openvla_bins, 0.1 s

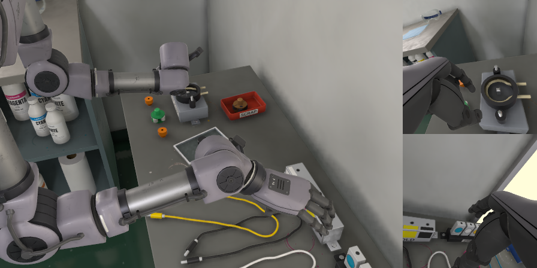R 193 156 803, 33 67 66, 92 -8 -39, 96, tips 15 -12 123, 26 105 124, 5 106 125, -16 106 122, -40 102 103. L -78 -141 1255, 26 60 76, 66 47 -59, 19, tips 15 -23 124, 23 -70 125, 5 -44 74, -11 -40 66, -27 -38 59. Base. Camera 838, -5 -75 -66

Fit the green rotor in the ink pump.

128 128 128 128 128 128 255 128 128 128 128 128 128 128 128 128 128 128 128 128 128 128 111 131 126 126 117 119 52 128 128 128 128 128 128 128 128 128 128 128 128 128 128 128 128 128 128
